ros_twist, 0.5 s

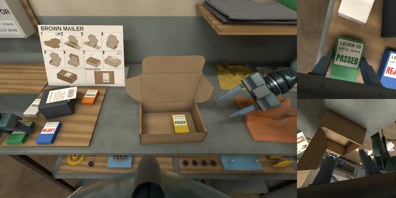R 428 -266 154, -3 74 -67, -76 -45 -47, 56. L 407 499 30, 25 1 -97, 5 -100 0, 60. Base. Head 0 46. Camera 110 0 514, 70 0 -72, 0 -100 0

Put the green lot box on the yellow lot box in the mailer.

right_twist: {linear: {x: 0.000, y: 0.000, z: 0.000}, angular: {x: 0.00, y: 0.00, z: 0.00}}
right_gripper: {position: 0.056}
left_twist: {linear: {x: -0.002, y: -0.001, z: 0.011}, angular: {x: 0.00, y: 0.00, z: 0.00}}
left_gripper: {position: 0.054}
cmd_vel: {linear: {x: 0.000, y: 0.000}, angular: {z: 0.000}}
head: {pan: 0.00, tilt: 0.00}
